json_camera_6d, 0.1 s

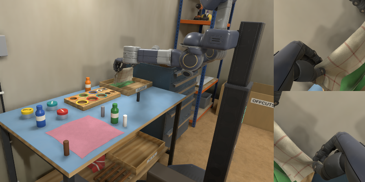R -40 -214 1622, -39 76 52, -83 -53 15, 3, tips 15 34 123, 21 47 124, 4 55 124, -12 47 122, -28 49 109. L -138 -158 1483, -39 76 52, 54 65 -53, 0, tips 15 -43 125, 20 -56 125, 3 -51 126, -12 -47 122, -27 -49 110. Base. Camera 501, 7 -94 -33
{"right": {"position": [-0.040, -0.214, 1.622], "rotation": [-0.394, 0.373, -0.840, -0.832, -0.533, 0.153], "gripper": 0.003, "thumb": [0.015, 0.034, 0.123], "index": [0.021, 0.047, 0.124], "middle": [0.004, 0.055, 0.124], "ring": [-0.012, 0.047, 0.122], "little": [-0.028, 0.049, 0.109]}, "left": {"position": [-0.138, -0.158, 1.483], "rotation": [0.744, -0.076, 0.664, 0.543, 0.648, -0.534], "gripper": 0.000, "thumb": [0.015, -0.043, 0.125], "index": [0.020, -0.056, 0.125], "middle": [0.003, -0.051, 0.126], "ring": [-0.012, -0.047, 0.122], "little": [-0.027, -0.049, 0.110]}, "base": [0.000, 0.000, 0.000]}

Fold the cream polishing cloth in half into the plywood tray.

{"right": {"position": [-0.035, -0.206, 1.623], "rotation": [-0.393, 0.373, -0.840, -0.835, -0.527, 0.157], "gripper": 0.000, "thumb": [0.016, 0.043, 0.120], "index": [0.020, 0.039, 0.121], "middle": [0.004, 0.056, 0.124], "ring": [-0.012, 0.048, 0.122], "little": [-0.028, 0.050, 0.109]}, "left": {"position": [-0.136, -0.149, 1.483], "rotation": [0.744, -0.079, 0.664, 0.547, 0.642, -0.537], "gripper": 0.000, "thumb": [0.017, -0.058, 0.119], "index": [0.020, -0.048, 0.123], "middle": [0.004, -0.045, 0.124], "ring": [-0.012, -0.048, 0.122], "little": [-0.027, -0.049, 0.110]}, "base": [0.000, 0.000, 0.000]}
